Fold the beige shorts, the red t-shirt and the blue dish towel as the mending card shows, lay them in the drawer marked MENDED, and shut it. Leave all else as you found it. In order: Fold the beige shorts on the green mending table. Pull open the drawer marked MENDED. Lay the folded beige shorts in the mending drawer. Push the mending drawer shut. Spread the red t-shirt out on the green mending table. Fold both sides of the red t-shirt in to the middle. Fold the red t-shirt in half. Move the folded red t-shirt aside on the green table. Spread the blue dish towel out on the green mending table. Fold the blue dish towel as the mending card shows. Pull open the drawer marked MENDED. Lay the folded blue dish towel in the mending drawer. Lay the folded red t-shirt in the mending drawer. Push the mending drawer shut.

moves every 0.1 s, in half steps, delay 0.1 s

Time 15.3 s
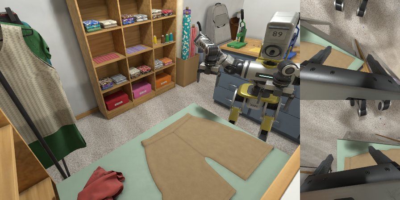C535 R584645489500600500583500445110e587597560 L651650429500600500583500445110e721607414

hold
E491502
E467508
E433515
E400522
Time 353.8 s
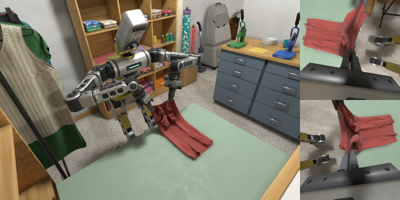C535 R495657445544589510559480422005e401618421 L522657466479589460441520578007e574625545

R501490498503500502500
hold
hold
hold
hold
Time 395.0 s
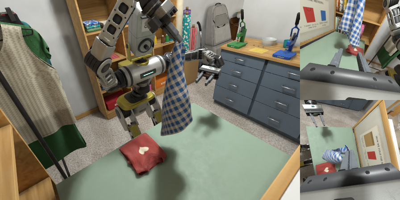C535 R524550403563576489551447432002e445564410 L562621451436521426424500565044e592621563

hold
hold
hold
hold
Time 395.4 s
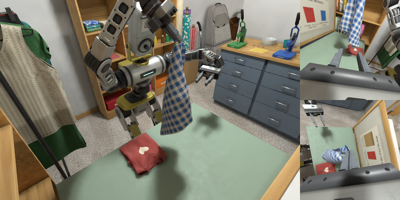C535 R524550403563576489551447432002e445564410 L562621451436521426424500565044e592621563

hold
hold
hold
hold
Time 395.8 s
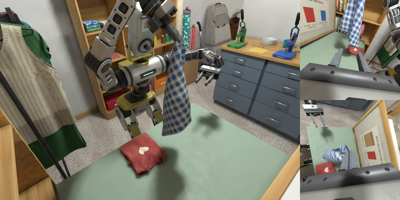C535 R524550403563576489551447432002e445564410 L562621451436521426424500565044e592621563

hold
hold
hold
hold
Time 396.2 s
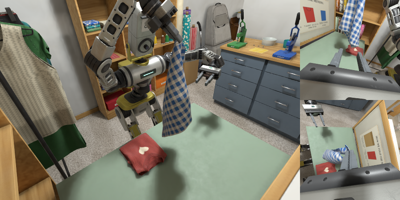C535 R524550403563576489551447432002e445564410 L562621451436521426424500565044e592621563

hold
hold
hold
hold
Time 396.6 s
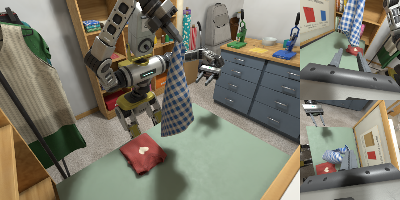C535 R524550403563576489551447432002e445564410 L562621451436521426424500565044e592621563

hold
L483502482495494504497
L466502465489488507496
L458502458488486509500
L460500459489486507500
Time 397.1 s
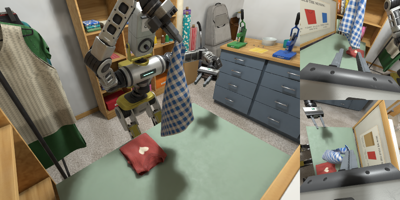C535 R524550403563576489551447432002e445564410 L558621447439516423422501562040e593622561

L461500457489486507500
L461500457486484508496
L460500459486484508500
L461500460489486507500
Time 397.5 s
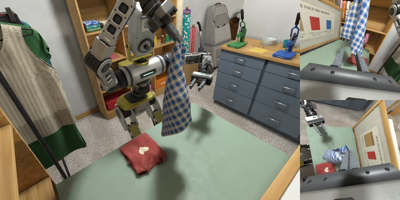C535 R524550403563576489551447432002e445564410 L550621438447506415415502553036e595627554

L462498462489488507500
L466498465489488507496e517456442
L466502465489486507500e514472436
L466506460489484507500e511488425
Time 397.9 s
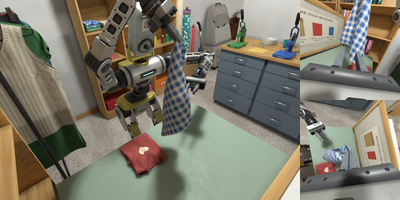C535 R524550403563576489551447432002e445565410 L541621429456494410410501544032e600620539

L463504458489484507500
L463502458489484507500
L471502470491488504500
L487502487
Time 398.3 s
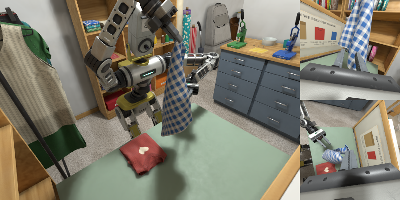C535 R524550403563576489551447432002e445564410 L532621420467484407406500534032e600621522

hold
hold
hold
hold
hold
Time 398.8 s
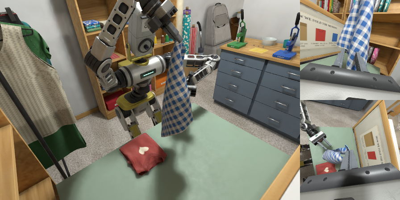C535 R524550403563576489551447432002e445564410 L532622420468483407405500532032e600621521

L500498496499490502494
L499498490499480502490
L498498487500476500500
L500500486501478498500
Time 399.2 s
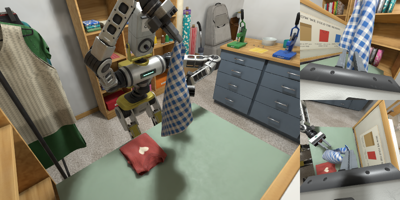C535 R524550403563576489551447432002e445565410 L532621418477482404403500524022e599621518

L497500482500486500500
L498496477
L496494472
L496494472
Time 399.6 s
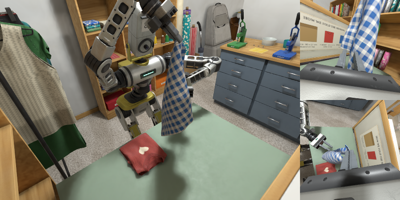C535 R524550403563576489551447432002e445564410 L531621413485482403401500515022e597620508

L494496475
L495496481500500500478
L498498487
L500500493
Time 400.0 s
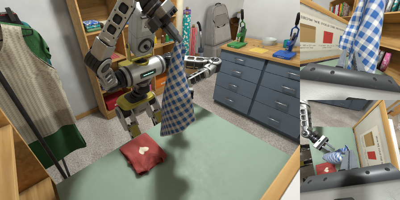C535 R524550403563576489551447432002e445564410 L530620409485482403401500515000e596620505

hold
hold
hold
hold
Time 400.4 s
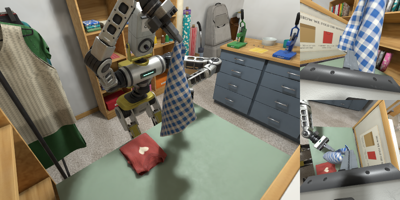C535 R524550403563576489551447432002e445564410 L530620409485482403401500515000e596620504

hold
hold
hold
hold
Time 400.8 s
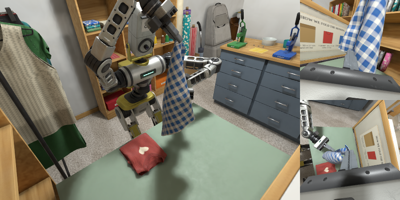C535 R524550403563576489551447432002e445565410 L530620409485482403401500515000e596620504

hold
hold
L499500509500500500510
L498500518500500500517
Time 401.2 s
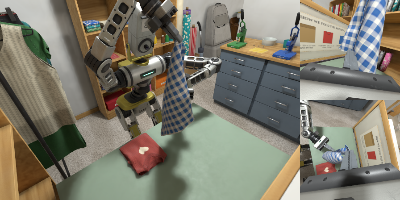C535 R524550403563576489551447432002e445565410 L530620409485482403401500515000e596620504

L500502523
L500502523500500500509
L501502522
L500502519
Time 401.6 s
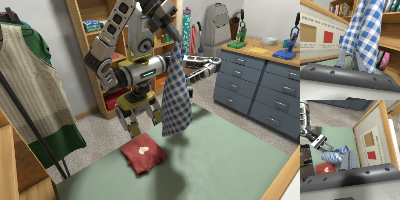C535 R524550403564576489551447432002e445565410 L530620413485482403401500515026e597620507

L499500513e503490507
L500500504e502488501
Le502498501
hold
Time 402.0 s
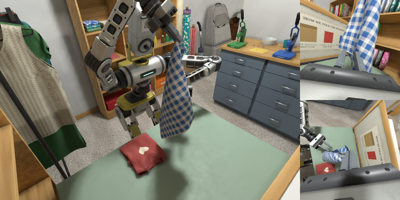C535 R524550403563576489551447432002e445565410 L530620416485482403401500515026e598619509

hold
hold
hold
hold
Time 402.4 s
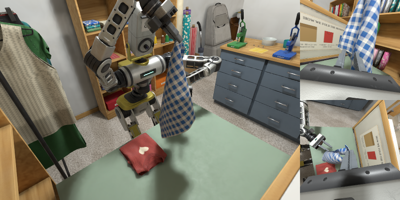C535 R524550403563576489551447432002e445564410 L530621416485482403401500515026e598620509

hold
hold
hold
hold
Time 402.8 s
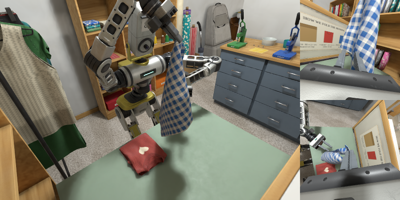C535 R524550403563576489551447432002e445564410 L530620416485482403401500515026e598620509

hold
hold
hold
hold
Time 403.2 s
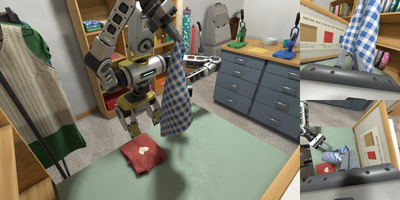C535 R524550403563576489551447432002e445564410 L530620416485482403401500515026e598620509

hold
hold
hold
hold
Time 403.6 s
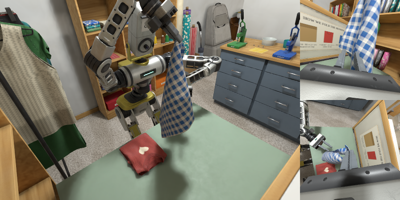C535 R524550403563576489551447432002e445564410 L530620416485482403401500515026e598620509

hold
hold
hold
hold
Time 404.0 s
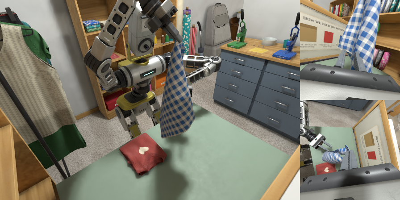C535 R524550403563576489551447432002e445564410 L530620416485482403401500515026e598620509

hold
hold
hold
hold
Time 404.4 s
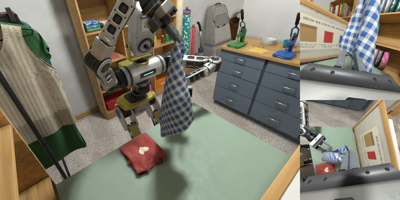C535 R524550403563576489551447432002e445564410 L530620416485482403401500515026e598620509

hold
hold
hold
L502496513506504499500
L504492524508508498503
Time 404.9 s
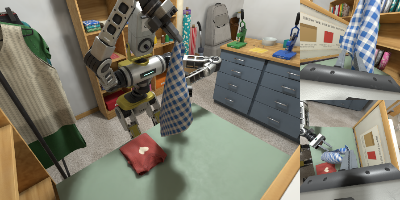C535 R524550403563576489551447432002e445564410 L530621416485483403401500516026e598620509

L506486525508510498503
L504480517508510498500
L502474508506506499500
L501468503
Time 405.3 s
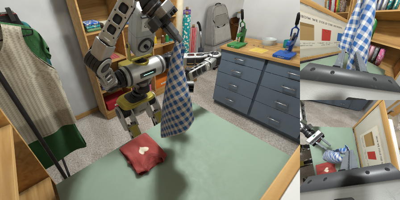C535 R524550403564576489551447432002e445564410 L531616420478489403403500522029e600613518

L500460500
L498452499
L498444499
L499436497
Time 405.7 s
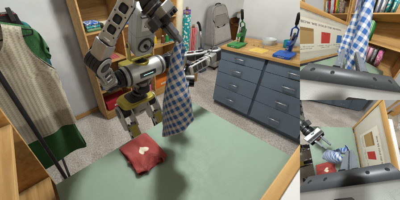C535 R524550403563576489551447432002e445564410 L531608420478490403403500523029e599607519

L499426497
L499420494
L499412494e479430515
L497414493
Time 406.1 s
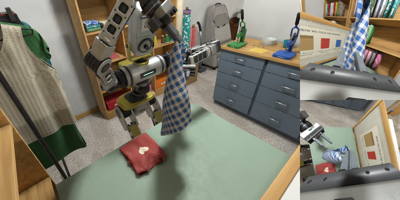C535 R524550403563576489551447432002e445564410 L531592419478490403403500523029e597596520

L498444496
hold
L503498499
hold
